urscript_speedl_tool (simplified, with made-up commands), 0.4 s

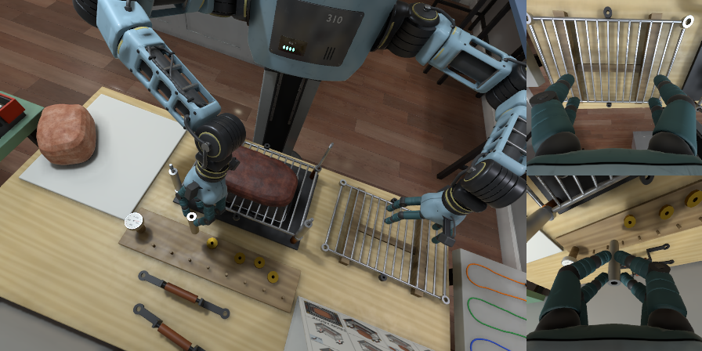R -73 570 214, -22 94 -27, 77 -1 -64, 2, tips 19 -11 129, 19 8 128, -19 15 131, -19 -15 131. L 457 576 213, 0 100 0, -93 0 37, 105, tips 18 61 131, 19 -61 131, -19 -61 131, -19 61 131. Base. Camera 744, 11 87 49, 99 -13 0

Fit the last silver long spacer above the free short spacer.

right: speedl(in_tool([0.124, 0.051, -0.177, -0.01, 0.00, -0.07]), a=5)
right: rq_move(250)
right: set_thumb([0.000, 0.000, 0.000])
right: set_index([0.000, 0.000, 0.000])
right: set_middle([0.000, 0.000, 0.000])
right: set_ring([0.000, 0.000, 0.000])
left: speedl(in_tool([0.000, -0.019, 0.033, -0.01, 0.00, 0.01]), a=5)
left: rq_move(15)
left: set_thumb([0.000, 0.000, 0.000])
left: set_index([0.000, 0.000, 0.000])
left: set_middle([0.000, 0.000, 0.000])
left: set_ring([0.000, 0.000, 0.000])
set_base([0.000, 0.000, 0.000])
